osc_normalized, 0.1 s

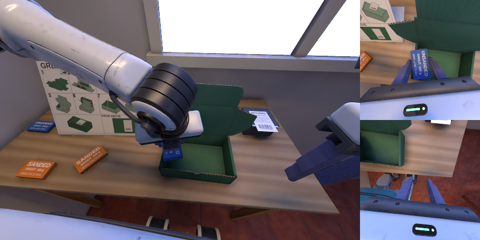R 269 -237 990, 0 0 -100, 0 -100 0, 49. L 355 69 918, 36 10 -93, 30 -96 2, 57. Base. Head 8 47. Camera 149 11 1245, 68 10 -73, 14 -99 0

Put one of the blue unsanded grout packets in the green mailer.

[0.000, 0.000, 0.000, 0.000, 0.000, 0.000, 0.24, 0.023, -0.140, -0.002, 0.019, -0.034, -0.105, 0.26, 0.000, 0.000, 0.000, 0.000, 0.000]
